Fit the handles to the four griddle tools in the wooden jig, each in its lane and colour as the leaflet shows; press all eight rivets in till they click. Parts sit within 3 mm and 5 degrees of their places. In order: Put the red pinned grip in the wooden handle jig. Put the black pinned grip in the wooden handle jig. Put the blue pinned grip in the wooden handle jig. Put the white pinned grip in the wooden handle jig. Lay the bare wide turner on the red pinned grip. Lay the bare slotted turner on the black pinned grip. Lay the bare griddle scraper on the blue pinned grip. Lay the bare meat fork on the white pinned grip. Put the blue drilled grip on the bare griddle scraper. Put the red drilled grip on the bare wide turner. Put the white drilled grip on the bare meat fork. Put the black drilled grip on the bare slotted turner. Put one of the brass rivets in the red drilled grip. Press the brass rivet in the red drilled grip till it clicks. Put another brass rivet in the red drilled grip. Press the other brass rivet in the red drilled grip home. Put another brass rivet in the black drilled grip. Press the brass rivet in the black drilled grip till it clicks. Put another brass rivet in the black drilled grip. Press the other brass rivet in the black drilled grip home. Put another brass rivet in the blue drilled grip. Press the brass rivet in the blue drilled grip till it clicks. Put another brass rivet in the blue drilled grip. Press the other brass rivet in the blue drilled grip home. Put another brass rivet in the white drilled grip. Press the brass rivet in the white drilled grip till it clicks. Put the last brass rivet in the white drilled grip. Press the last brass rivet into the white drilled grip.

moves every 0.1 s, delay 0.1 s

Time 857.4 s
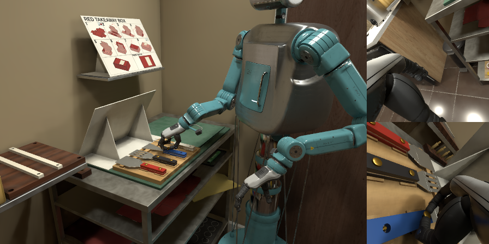C519 R482630532484597515403487480002t518534606i518557608m506545564e557585589 L558636440500600500597500526096t515512623i521394624m504394625e652570451

R500501502487500498500e496498521
R500502502490500498500
hold
Rt499502499i501495498
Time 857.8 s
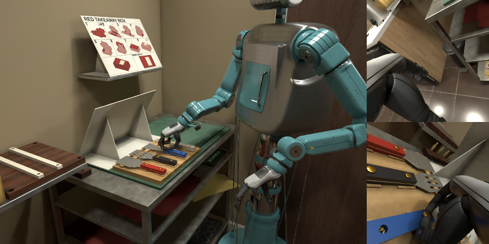C519 R482630532487599498402487482002t518534606i518558608m506545564e555584598 L558636440500600500597500526096t515512623i521394624m504394625e652570451

R500501500500500500500
hold
hold
R499501500
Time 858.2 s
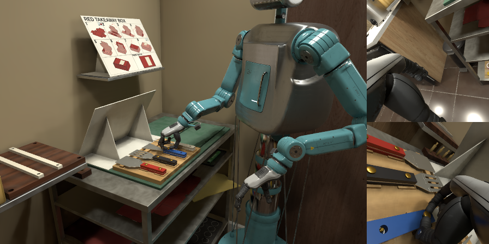C519 R482631532487599496402487483002t517534606i518558608m506545564e555584598 L558636440500600500597500526096t515512623i521394624m504394625e652570451

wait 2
R500501500
hold
R501501501
hold
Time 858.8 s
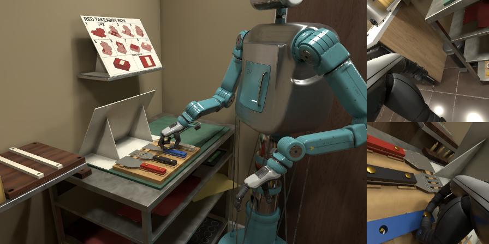C519 R482631532487599497402487483002t517534606i518558608m506545564e555584598 L558636440500600500597500526096t515512623i521394624m504394625e652570451

R500501501
R499501501
hold
R499501500
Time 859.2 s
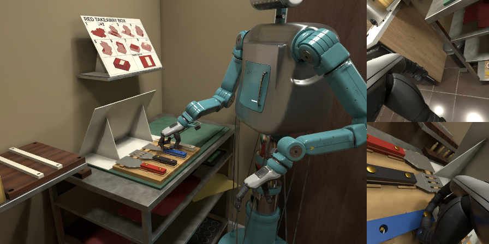C519 R482631532487599497402487483002t517534606i518558608m506545564e555584598 L558636440500600500597500526096t515512623i521394624m504394625e652570451

hold
hold
hold
hold
Rt500501500i500497499
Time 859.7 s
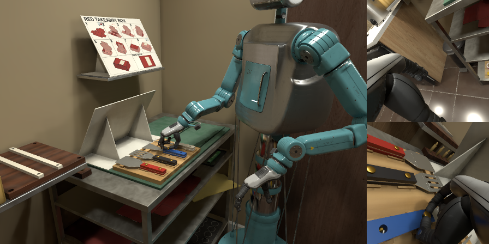C519 R482631532487599497402487483002t517534606i518558608m506545564e555584598 L558636440500600500597500526096t515512623i521394624m504394625e652570451

Rt501500500i500499500
Rt500499500i500501500
Rt500498500i500502499
Rt500497500i500502499
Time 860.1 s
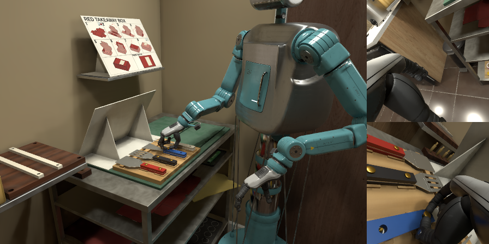C519 R482631532487599497402487483003t517534606i518559609m506545564e555584598 L558636440500600500597500526096t515512623i521394624m504394625e652570451

Rt500496500i500503499
Rt500493503i499506500m500499504
Rt500493503i499505500m500499507
Rt500493502m500499507
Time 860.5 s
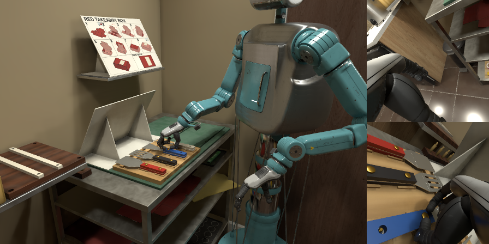C519 R482631532487599497402487483008t517531605i518562608m506545565e555584598 L558636440500600500597500526096t515512623i521394624m504394625e652570451

R501502500m500500506
Rt500495502
Rt500496502i500499500
Rt500497501m500500501
